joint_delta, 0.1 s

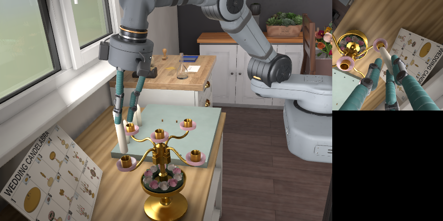R joints 7 -53 34 55 -35 95 24, 578 302 408, 23 7 -97, 10 99 10, 25. Torso joints 796. Camera 263 933 746, 27 -86 -43, -96 -27 -7

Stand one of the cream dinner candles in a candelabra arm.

R518480505517514472515492
